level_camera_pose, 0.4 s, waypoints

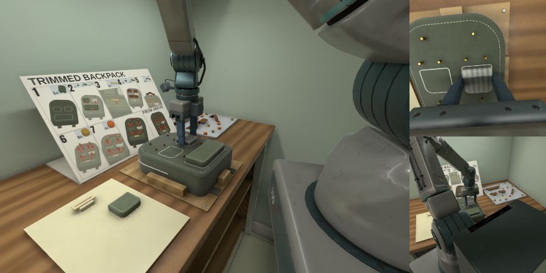R -47 235 529, 0 100 0, 50 0 87, 53. Base. Camera 324, 1 40 92, 100 -3 0
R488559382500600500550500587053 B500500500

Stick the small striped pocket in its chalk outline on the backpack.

R488558382500600500550500587064
